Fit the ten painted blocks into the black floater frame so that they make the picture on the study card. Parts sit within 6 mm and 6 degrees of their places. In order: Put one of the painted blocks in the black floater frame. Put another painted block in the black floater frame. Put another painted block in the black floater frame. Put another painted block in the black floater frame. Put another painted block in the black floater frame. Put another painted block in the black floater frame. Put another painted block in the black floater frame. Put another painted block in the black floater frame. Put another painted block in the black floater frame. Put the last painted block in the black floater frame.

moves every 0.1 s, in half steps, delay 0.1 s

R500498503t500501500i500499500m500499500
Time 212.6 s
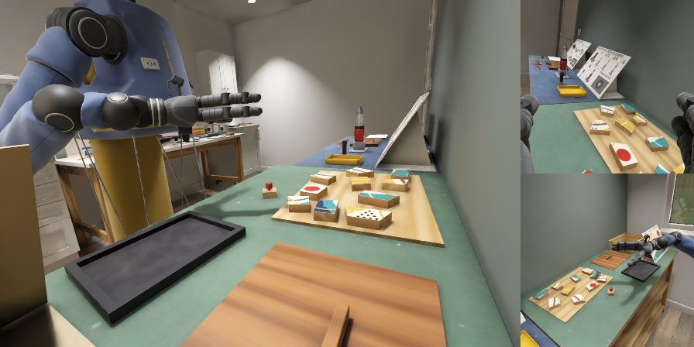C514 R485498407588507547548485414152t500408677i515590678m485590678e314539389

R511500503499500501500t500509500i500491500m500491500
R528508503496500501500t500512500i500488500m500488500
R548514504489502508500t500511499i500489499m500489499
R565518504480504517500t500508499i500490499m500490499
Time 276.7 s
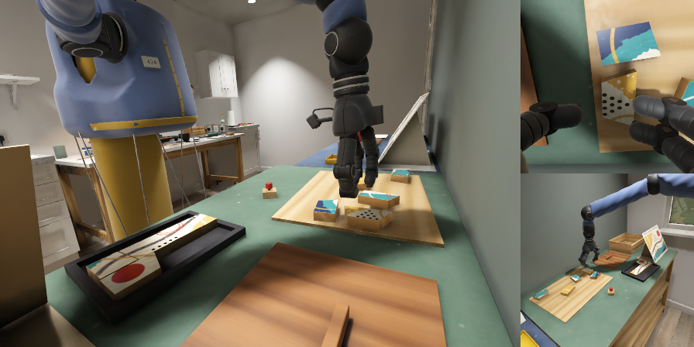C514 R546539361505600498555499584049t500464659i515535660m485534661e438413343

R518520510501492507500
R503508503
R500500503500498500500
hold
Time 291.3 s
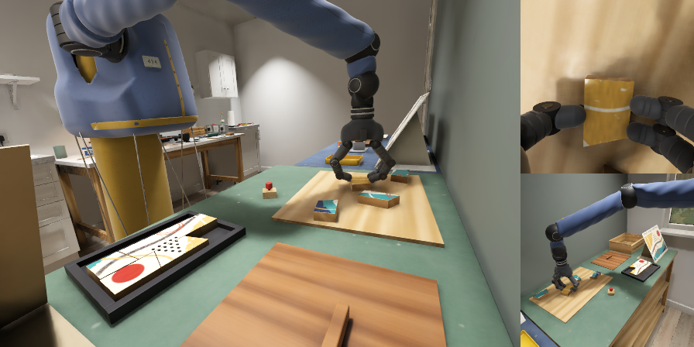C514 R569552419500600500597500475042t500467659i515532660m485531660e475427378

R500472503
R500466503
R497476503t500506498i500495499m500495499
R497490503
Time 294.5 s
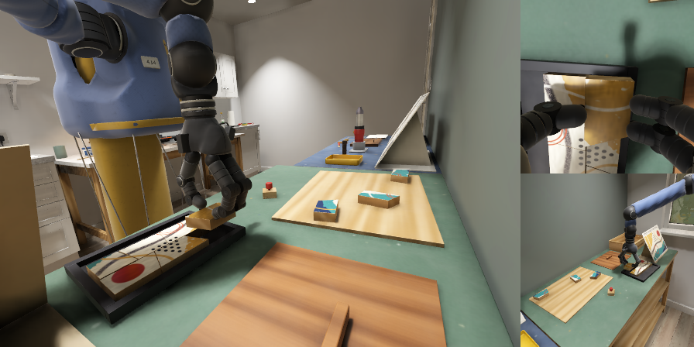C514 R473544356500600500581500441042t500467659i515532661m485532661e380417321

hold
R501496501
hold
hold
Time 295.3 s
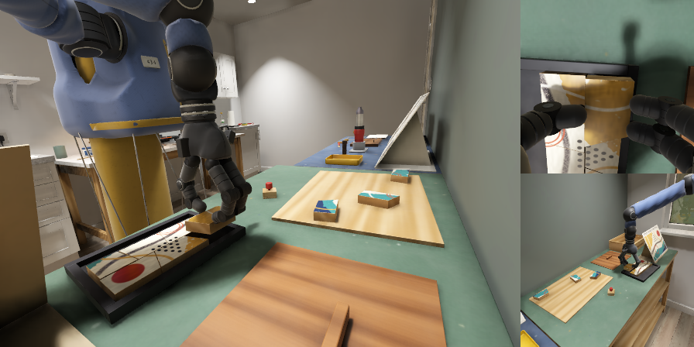C514 R473545356501600500580499441042t500467659i515532661m485532661e380417321

R497508503
R497510503
R496506501
R491502503
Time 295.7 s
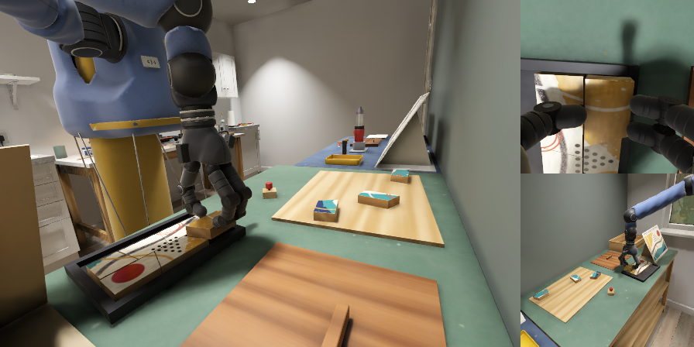C514 R473547355501600499580499441042t500467659i515532661m485532661e380418321

R493500501
R496500501
R500506503
R500510503
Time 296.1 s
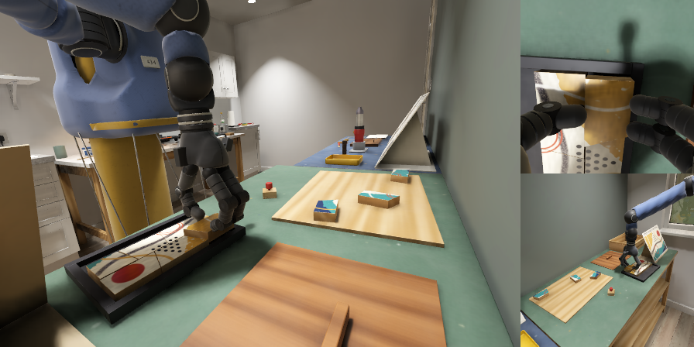C514 R472549355501600499580499441042t500467659i515532661m485532661e379419320

R500508503
R500504503i500494497
hold
hold
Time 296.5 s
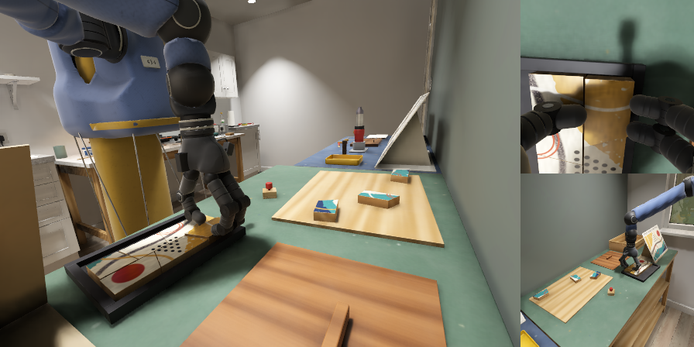C514 R472551355501600499580499441042t500467659i515532661m485532661e380420320

hold
Rt500504499i500497499m500497499
Rt500501500i500500501m500499500
Rt500498500i500502500m500502500
Rt500497500i500503500m500503500
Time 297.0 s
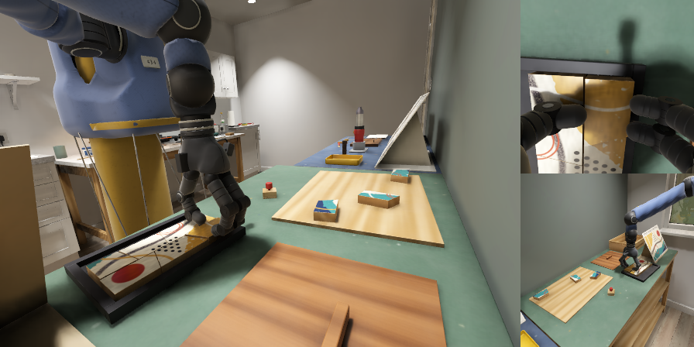C514 R472551355501600499580499441042t500467659i515532661m485532661e380420320

Rt500496500m500504500
Rm500502500
Rm500501499
Rt500500499m500500499
hold
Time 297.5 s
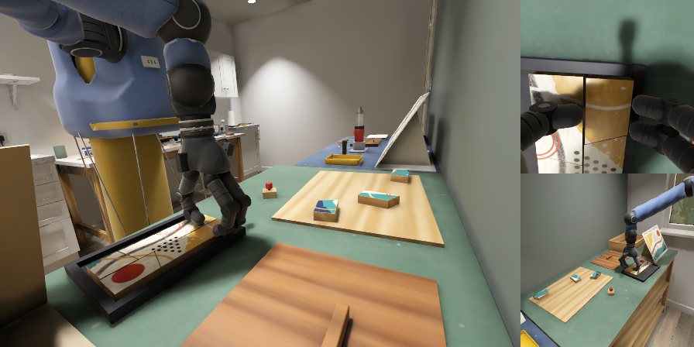C514 R472551355501600499580499441048t500464658i515535661m485535660e380420320

hold
R500492503
R500484503t500500501
R506470506499496499500t500502501i500498500m500498500
R517458509497492497500t500502500i500498499e503478500
R538448516488484487500
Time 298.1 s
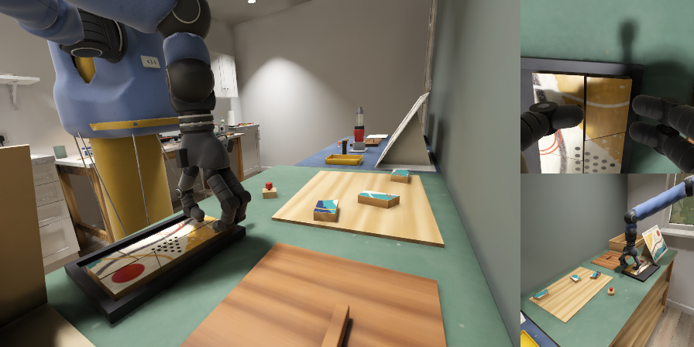C514 R473548355502600499581498442048t500464659i515535661m485535660e379419320

R562444527475474477500t500504498i500497498m500496499
R581452536467464468500t500499500i500499500m500499500
R594460537464458465500t500499500e534496506
R605468541469452477500t500499501i500501501e559492513
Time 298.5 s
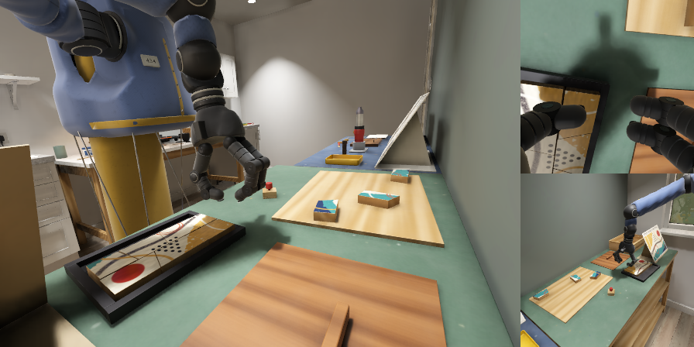C514 R486537360518597485588477459042t500467658i515532659m485531660e384415321

R615474542478448491500e583490520
R622482544480444500500e591486526
R622488544482442504500e593488530
R621492542482444504500e594494535
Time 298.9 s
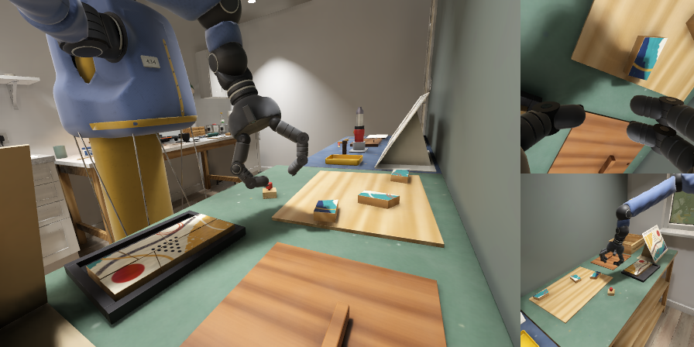C514 R514532369535591479594465506044t500466659i515532660m485532660e407410328

R621498542482444504500e597496540
R621506542486446508500e601498547
R618510539491450517500e605504555
R600512532499458528500e603514559
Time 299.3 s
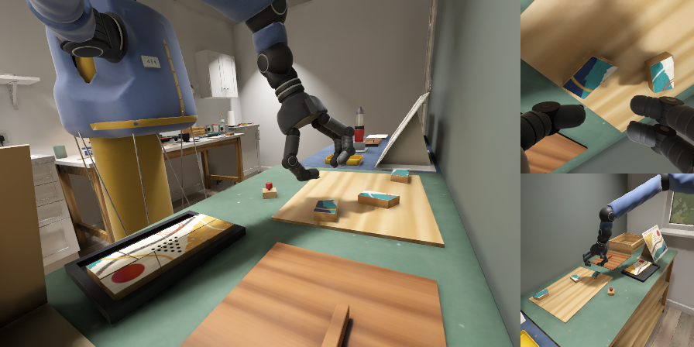C514 R538532377538591482586473543043t500466659i515532660m485532660e424409336

R577514523506470536500
R567514521512474538500
R563518523511476537500
R560526520509478533500
